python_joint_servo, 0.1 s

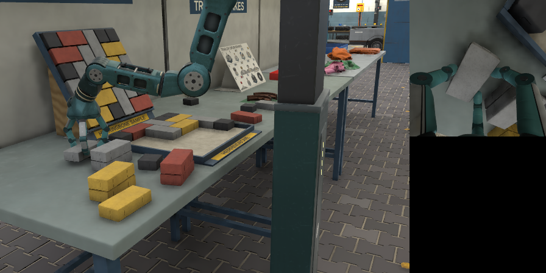R joints -20 11 93 -14 -66 -159, 492 121 39, 0 0 -100, -100 1 0, 65, tips 0 -51 152, 31 18 151, -31 18 151. Torso joints 787. Base. Camera -264 1046 414, 36 -89 -29, -93 -37 -2
arm.servo_j([-0.342, 0.190, 1.617, -0.242, -1.150, -2.769])
arm.gripper.move(0.065)
arm.move_thumb(0.000, -0.051, 0.152)
arm.move_index(0.031, 0.018, 0.151)
arm.move_middle(-0.031, 0.018, 0.151)
torso.move(0.787)
base.move(0.000, 0.000, 0.000)

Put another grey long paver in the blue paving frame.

arm.servo_j([-0.328, 0.162, 1.759, -0.273, -1.275, -2.736])
arm.gripper.move(0.051)
arm.move_thumb(0.000, -0.019, 0.144)
arm.move_index(0.012, -0.001, 0.142)
arm.move_middle(-0.013, 0.000, 0.142)
